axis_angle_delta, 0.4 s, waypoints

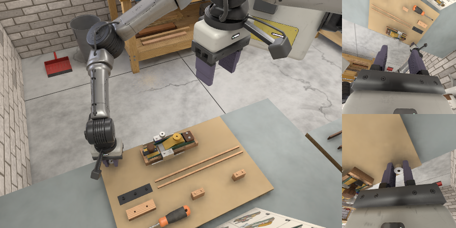R 548 -281 54, 0 0 -100, 56 -83 0, 21. L 439 -1 502, 0 0 -100, 93 -36 0, 52. Base. Camera 807 115 808, -56 -33 -76, -52 86 0

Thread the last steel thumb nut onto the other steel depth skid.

right position: -2.4 3.0 3.8; rotation: -0.01 0.00 1.00 45.6; gripper: 1.5
left position: 0.0 0.0 0.0
base: 0.0 0.0 0.0
